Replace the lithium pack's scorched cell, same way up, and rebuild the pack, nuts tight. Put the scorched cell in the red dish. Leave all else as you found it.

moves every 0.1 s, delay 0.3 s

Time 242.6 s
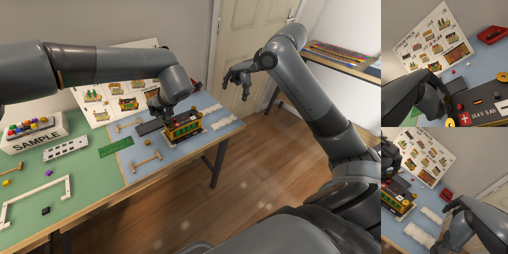C547 R542581374499600501446499584053t517499624i528593626m506544575r487540567e603584296 L477600358500600501568501427005t514470623i525440625m506456570r487460562e431523285

L500500499500510500500
L499500500500510500500t506478492m500500497r500499498
L499500500500511500500
L500500500500519500500
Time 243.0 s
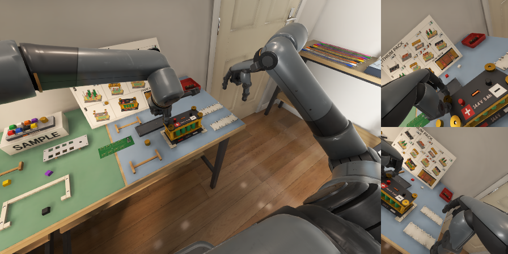C547 R542581374499600501446499584053t517499624i528593626m506544575r487540567e603584296 L477600358500600501550501413005t515469623i525440625m506456567r487459558e425522282

L500500500499526499500m500499499r500499499
L500500500499530499500
L500500500500529500500
L500500500500521500500
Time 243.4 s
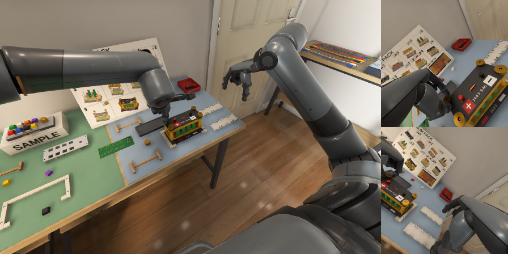C547 R542581374499600501446499584053t517499624i528593626m506544575r487540567e603584296 L477600359500600501527501404005t515469623i525440625m506456564r487458557e420522280

L500500500500512500500
L500500499500508499500
L500500499500507499500
L500500500500508500500
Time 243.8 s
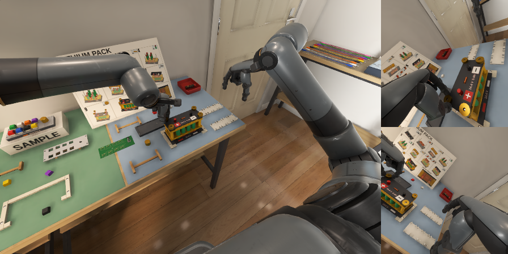C547 R542581374499600501446499584053t517499624i528593626m506544575r487540567e603584296 L477600359500600501492501400006t516470623i525440625m506455564r486458556e411526277

L500500500499507500500
L500500500499504500500
hold
Lt506478492i498524489
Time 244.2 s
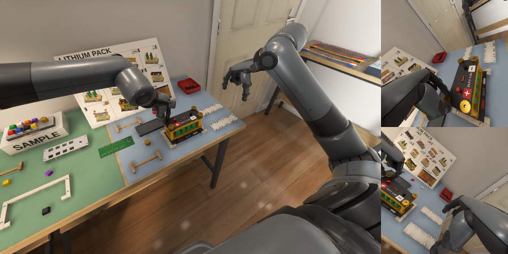C547 R542581374499600501446499584053t517499624i528593626m506544575r487540567e603584296 L477600359500600501480501402006t516469623i525440625m506455564r486458556e409528276

hold
Lt505483495i498518493
L500500499500497500500t501494499i499506498e503494500
L500500499500494500500t500501500i500499500
L500500499500488500500t500501500i500499500
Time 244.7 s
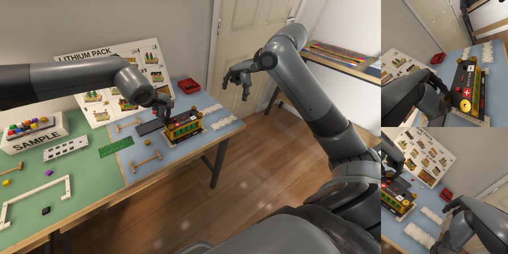C547 R542581374499600501446499584053t517499624i528593626m506544575r487540567e603584296 L477600359501600501478501402006t516470623i525440625m506455564r486458556e408529276

L499500499500481500500t500502500i500498500
L499501499500471501500t500502500i500498500
L500500499500463501500t501505500i501494500m500500502r500501502
L500499499500458500500t501505500i501493499m500501505r500501505
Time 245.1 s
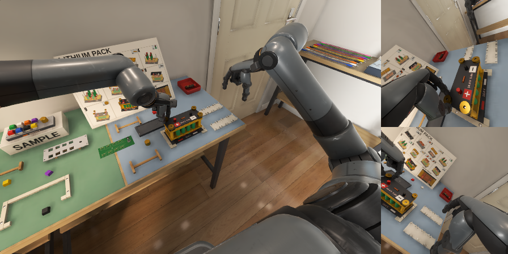C547 R542580374499600501446499584053t517499624i528593626m506544575r487540567e603584297 L478600359501600501488501401008t515471623i525438625m506455564r486458556e410526277

L501498499500457500500t502503500m500502507r500501505
L502499499500457500500i500498500m500501507r500501506
L504499499500459500500t506501501m500500506r500501505
L505499500500466500500t508501501i500501500r500501504
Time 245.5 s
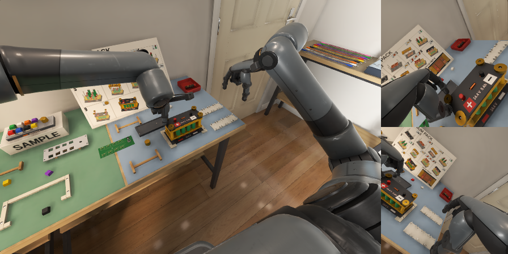C547 R542580374499600501446499584053t517499624i528593626m506544575r487540567e603584297 L477600358501600501538500408015t514475623i525433625m506455566r487458558e421522281

L507499502500475500500t511502502r500500503
R502501501 L508500503501486500500t513503502m500500501
Lt516504502r500500501
Lt517506502
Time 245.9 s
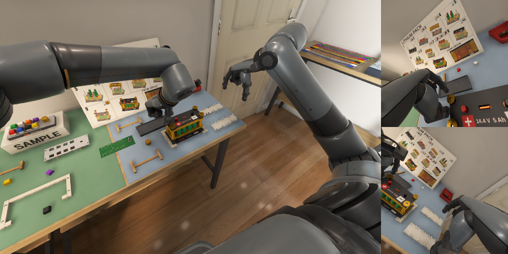C547 R543580374499600501446499584053t517499624i528593626m506544575r487540567e603584297 L476600358500600500583500444014t509474622i526431625m506456574r487460565e435524286

Lt519507502
Lt514501502i500502500
Lt509498501i500504500
Lt507497501
R500501501 L500501501500500499500t498495500i500504500
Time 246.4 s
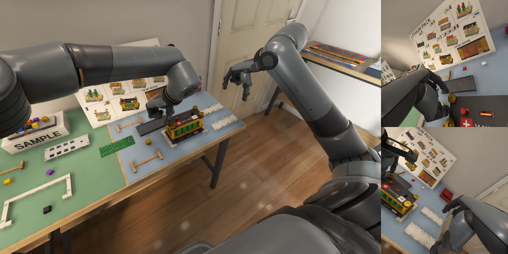C546 R543580374499600501446499584053t517499624i528593626m506544575r487540567e604585297 L476600357499600500589501454012t509472622i526431625m506456574r487460567e438525288

R497498499 Lt498496500i499504500
R496498499 L496500498500500500500t499498500i499504500
R498500500 Lt500494498i500504499
R500501501 L499500501500503500500t501485495i499511496m500500498r500500497
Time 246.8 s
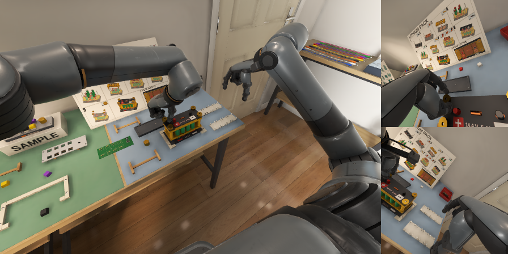C547 R542581374499600500446499584053t517499624i528593626m506544575r487540567e602584296 L477600358500600501589500454008t518470624i525435625m506456574r487460567e438525286

L499500501500508500500t503476491i499519492m500500497
L499500500500513500500t502482494i499514494r500500497
R500500499 L499499500500519500500t504481494i499515494m500500497r500500497
L500499501500525500500t506481493i499517493m500500497r500500497
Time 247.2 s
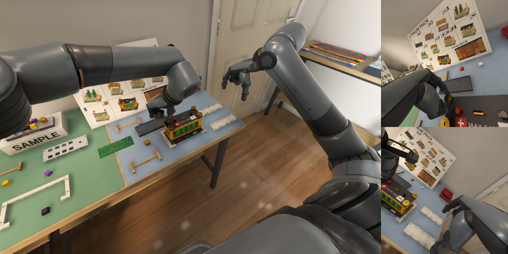C547 R542580374499600501446499584053t517499624i528593626m506544575r487540567e602584297 L477600358500600501588500453007t517470624i525437625m506456574r487460566e437525287

R502500500 L501499502500529500500t505487497i499510497m500500497r500500497
L501499502500531499500t505492498i500506498m500500497r500500497
L501500501500531499500t505490498i499508498m500500497
L502500501500530500500t505487496i499511496m500500497r500499497
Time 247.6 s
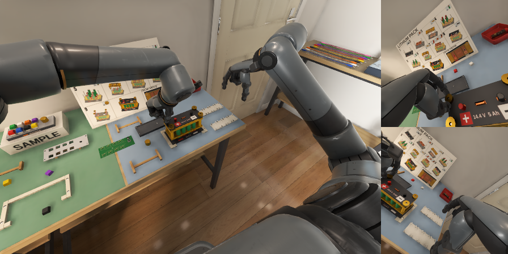C547 R542580374499600501446499584053t517499624i528593626m506544575r487540567e603584297 L477600358500600501572501431003t515467623i525439624m506456570r487460562e431523285

R501500500 L503500501500531500500t504485495i499514495m500500497
L503500501500531499500t504483494i499516494
L503500501500530499500t505481493i499518493m500499498r500499499
L503500500499527499500t505479492i498520492
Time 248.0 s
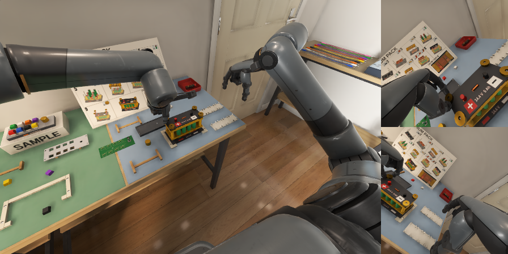C547 R543580374499600501446499584053t517499624i528593626m506544575r487540567e603584297 L477600359500600501534501406004t516467623i525437624m506456566r487459559e420522281

L503500500499523499500r500499499
L503500500500514499500
Lt506480493
R500500499
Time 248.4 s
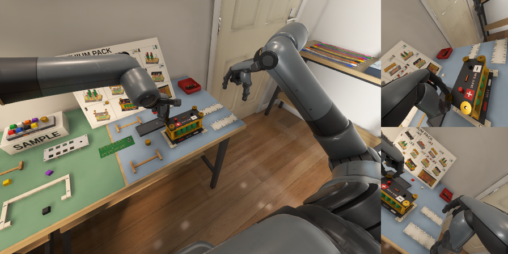C547 R543580374499600501446499584053t517499624i528593626m506544575r487540567e603584297 L477600359500600501490501401003t516466623i525438624m506455564r487458557e411526277

hold
L501500500500500500500
R501500500
Lt507480492
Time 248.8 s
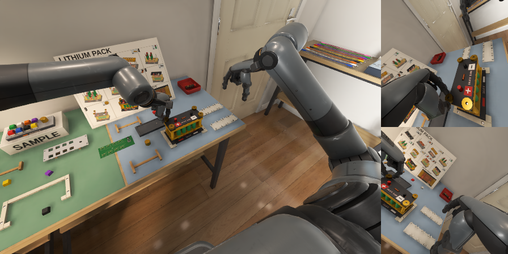C547 R542580374499600501446499584053t517499624i528593626m506544575r487540567e603584297 L477600359500600501478502403003t515466623i525438624m506455564r486458556e408529276

hold
Lt506482494i499516494
Lt502493498i499507498
Lt499500500i500499500
L502500499t499501500i500499500
Lt500501500i500498500
L501500499t501502500i500498500
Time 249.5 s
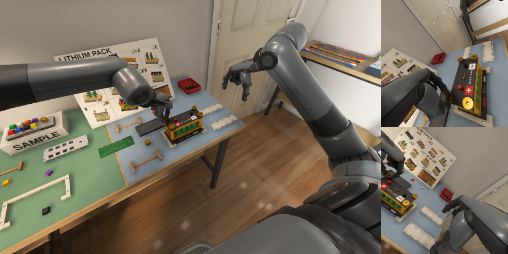C547 R542580374499600501446499584053t517499624i528593626m506544575r487540567e603584297 L476600360500600502477502403003t516466623i525439624m506455564r486458556e408529276

Lt501505500i500496500m500500501r500500501
Lt502508500i501494500m500501505r500501505
Lm500500506
Lt501504500i500499500m500500506r500501505
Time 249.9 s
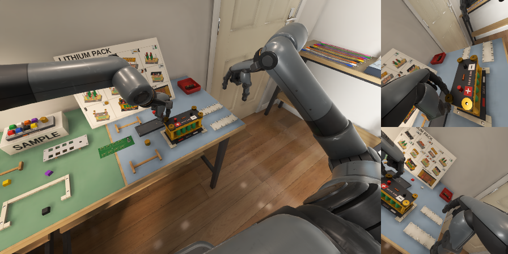C547 R542580374499600501446499584053t517499624i528593626m506544575r487540567e603584297 L477600359500600502478502403008t515470623i525436624m506455564r486458556e408529276

Lt501501500m500500506r500501505
Lm500501505r500501505
Li500500501
hold
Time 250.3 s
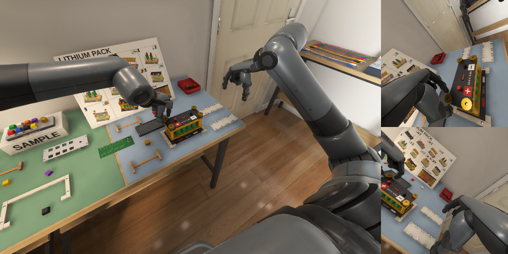C547 R542580374499600501446499584053t517499624i528593626m506544575r487540567e603584297 L477600359500600502478502403017t516476623i526431624m506456570r487459562e408529276

Lr500500501
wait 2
L501500499500497500500
L502500498499492500500
L502500498499486500500
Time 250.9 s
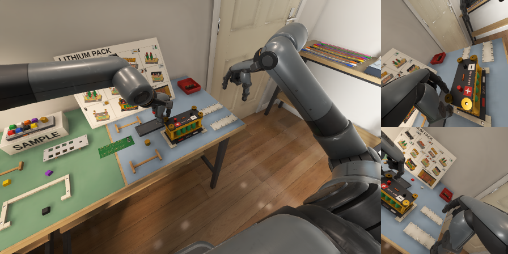C547 R542580374499600501446499584053t517499624i528593626m506544575r487540567e603584297 L477600359500600501478501403016t517476623i525431625m506457574r487460567e408529276

L501500499500479500500
L500499499500468500500
L499499499500460500500
L500499500501463501500
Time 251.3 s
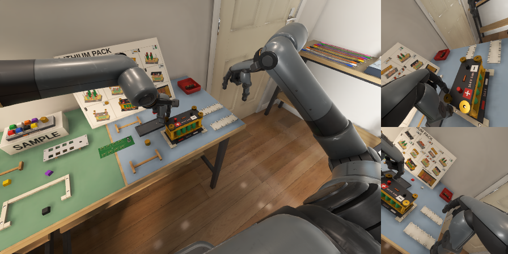C547 R542580374499600501446499584053t517499624i528593626m506544575r487540567e603584297 L477600359500600500493500400016t517476623i525431625m506457574r487460567e410527277

L500500499500472501500
L500500499500485500500
L500499500500495500500
hold
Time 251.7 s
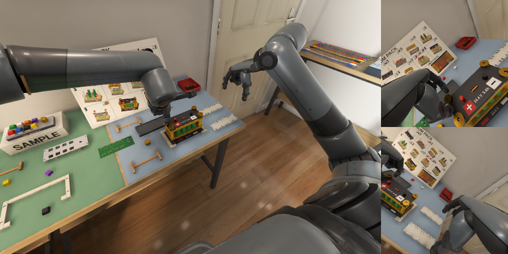C547 R542580374499600501446499584053t517499624i528593626m506544575r487540567e603584297 L477600358500600501544501410016t517476623i525431625m506457574r487460567e421522281

hold
L500500500
hold
Lt500498501i500505500
Lt500496501i500507500
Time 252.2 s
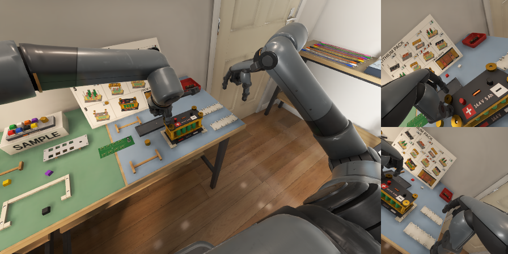C547 R542580374499600501446499584053t517499624i528593626m506544575r487540567e603584297 L477600358500600501552500415016t517476623i525431625m506457574r487460567e425522282

L500500500500501500500i500507499
Lt500495500i500507500
Lt500494500i500502500
L500500499t500498499i500502499
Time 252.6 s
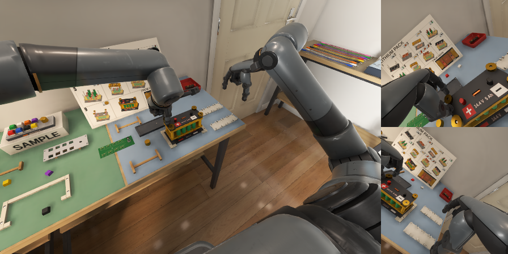C547 R542580374499600501446499584053t517499624i528593626m506544575r487540567e603584297 L477600358500600501552500414011t517474624i525436625m506457574r487460567e424522282

L500500499500501500500t501491497i499510496m500500499r500500499
L500500500500504500500t502483494i499520492m500500497r500500497
L500500500500507500500t502477492i498525489
L500500500500513500500m500500497r500500497
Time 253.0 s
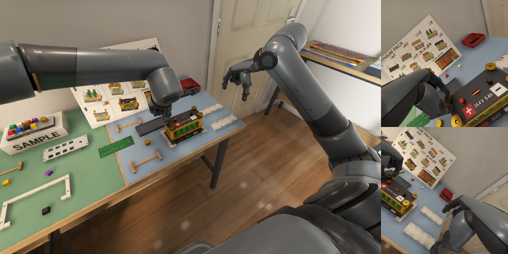C547 R542580374499600501446499584053t517499624i528593626m506544575r487540567e603584297 L477600358500600501551500414008t517472624i525437625m506457574r487460567e424522282

L500500499500519500500t504482495i498520492m500500497r500500497
L500499499500524500500t505482494i498520491m500500497r500500497
L500500500500528500500t505479493i498523490m500500497r500500497
L500500500500527500500m500500497r500500497
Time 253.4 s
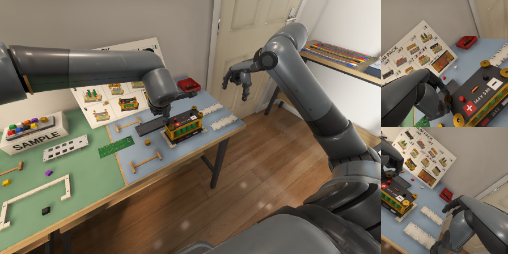C547 R542581374499600501446499584053t517499624i528593626m506544575r487540567e603584296 L477600359500600501537501407004t514469623i525440625m506457571r487460563e422523281

L501500499500523499500m500500497
L501500499500514499500m500500497r500499498
L500500499
hold
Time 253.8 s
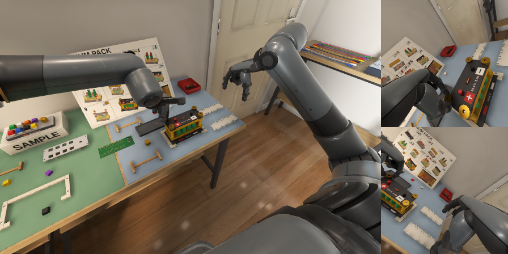C547 R542580374499600501446499584053t517499624i528593626m506544575r487540567e603584296 L477600359500600501500501400005t516469623i525439625m506456567r487460559e413525278

Lm500499499r500499498
Lt503485495i498518493r500499499
Lt501495499i499506498
Lt500501500i500499500m500501501r500501501
Lt500501500i500499500
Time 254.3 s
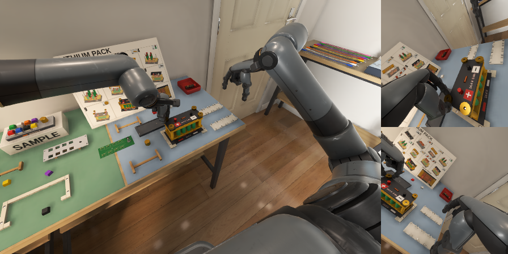C547 R542581374499600501446499584053t517499624i528593626m506544575r487540567e603584296 L477600359501600501492501400005t516469623i525439625m506456564r487458557e410527277

Lt500502500i500499500
Lt500503500i500499500
Lt500506500i500495499m500500501r500500502
Li501493499m500500505r500501505
Lt501504501m500500506r500501506
Li500498500m500500506r500500506
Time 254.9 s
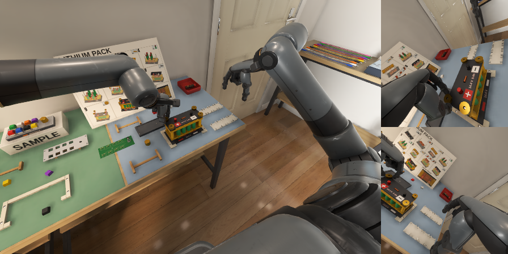C547 R542580374499600501446499584053t517499624i528593626m506544575r487540567e603584296 L477600359501600501492501400009t516472623i525436625m506457565r487459558e410527277

L500499500t501501500m500499505r500500504
hold
L500497500m500500503
L500490499500498500500r500500501
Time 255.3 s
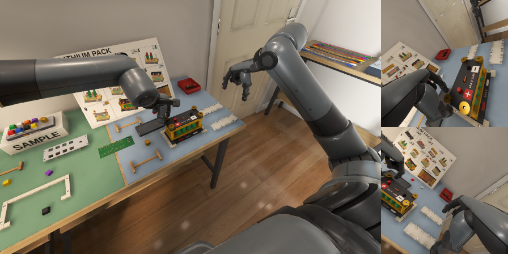C547 R542580374499600501446499584053t517499624i528593626m506544575r487540567e603584297 L477600359501600501492501400017t517477624i526430624m506457571r487460565e410527277

L501483498500495500500m500500501
L502487496500490500500
L503493495500485500500
L504499494500482501500
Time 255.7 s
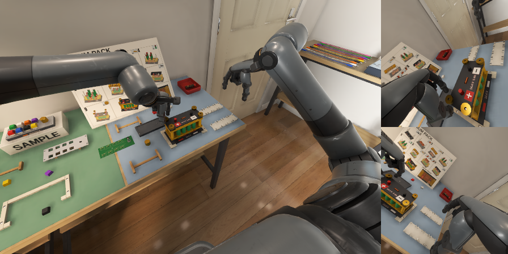C547 R542580374499600501446499584053t517499624i528593626m506544575r487540567e603584296 L477597358501600501494501400017t517477623i526430625m506457575r487460566e410526277

L504500494500481501500
L504500494500481500500e518490505
L503500494500482500500
L503499493500482500500
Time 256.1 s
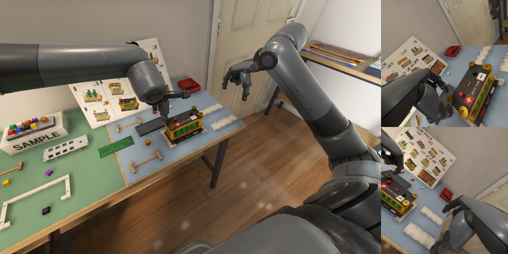C547 R542580374499600501446499584053t517499624i528593626m506544575r487540567e603584297 L479595356500600501517501401017t517477623i526430625m506456575r487460567e414521277

L504499493500481500500
L504500494500482500500
L504500494499482501500
L503500494499482501500
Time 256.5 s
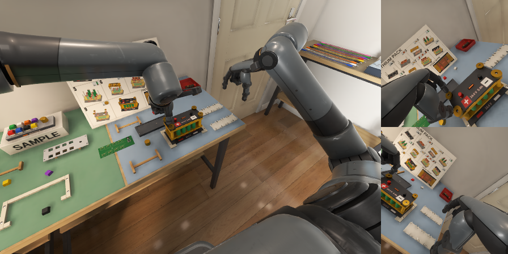C547 R542580374499600501446499584053t517499624i528593626m506544575r487540567e603584297 L480595354501600501544501410017t517477623i526430625m506456575r487460567e421518279

L504500494500482500500
L504500494500482500500
L504501494500482500500
L503504494500484500500
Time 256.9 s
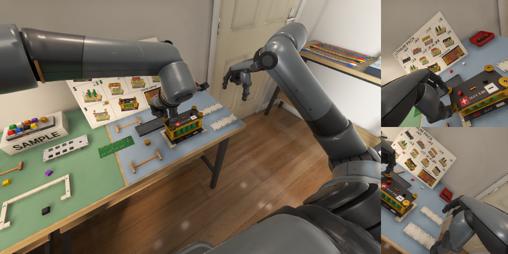C547 R542580374499600501446499584053t517499624i528593626m506544575r487540567e603584297 L482595351500600501567500426017t517477623i526430625m506456575r487460567e429517282

L502507495500487500500
L501511497500493500500
L500513499
L500509500
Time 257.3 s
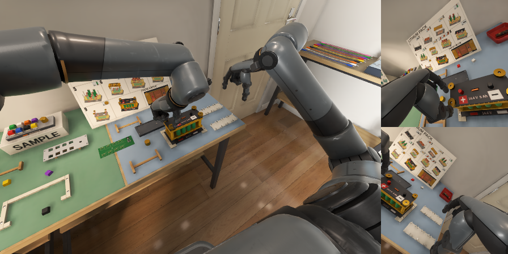C547 R542580374499600501446499584053t517499624i528593626m506544575r487540567e603584297 L483596348500600501584500445017t517477623i526430625m506456575r487460567e435519284

L500503500500500500500
hold
hold
Lt500498500i500501500
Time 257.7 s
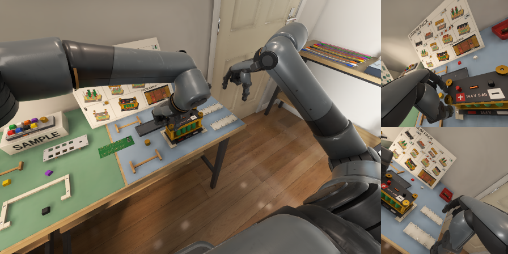C547 R542580374499600501446499584053t517499624i528593626m506544575r487540567e603584297 L484600348500600501586500449017t517477623i526430625m506456575r487460567e437521285

L501500500500501500500t500496500i500503500
Li500503500
Lt500496500i500503500
Lt500497500i500503500
Lt500497500i500503500
L500500500500503500500t500502500i500503500
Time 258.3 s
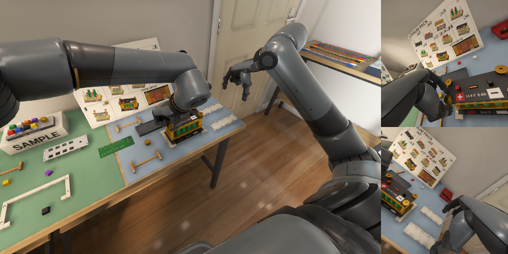C547 R542580374499600501446499584053t517499624i528593626m506544575r487540567e603584297 L484600348500600501585500448013t517474623i525433625m506456575r487460567e437521285

L500500500500507500500i500504500
L499500500500512500500
L499500500500517500500t501495499i500503499m500500499
L500500500500522500500t501485497i499511496m500500497r500500497
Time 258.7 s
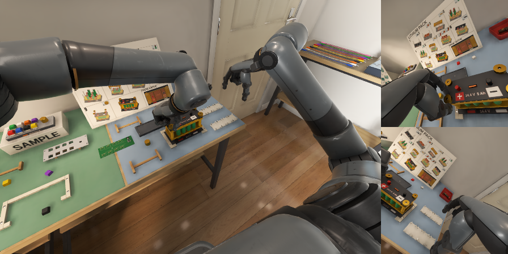C547 R542580374499600501446499584053t517499624i528593626m506544575r487540567e603584297 L484600348500600501584500445010t517473623i525436625m506456575r487460567e437521285

L500500500500526500500t502477493i499519492
L500499501500525500500t501485496i499514495m500500497r500500497
L499499501500520500500i499514495m500500497r500500497
L499499500500512500500t503484496i499516494m500500497r500500497
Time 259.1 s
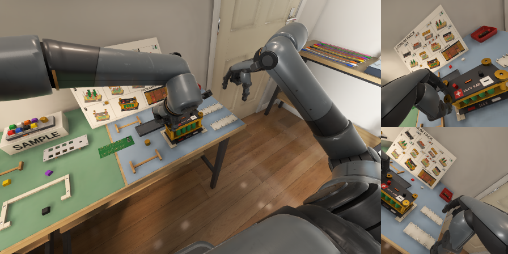C547 R542580374499600501446499584053t517499624i528593626m506544575r487540567e603584297 L484600348500600501565501424006t517470623i525439624m506456573r487460565e431519283

Lt503483495i499517494m500500497r500500497
Lt503482494i498518493m500500497r500500497
Lt503480493i498520492m500500497
Lm500500497r500499497
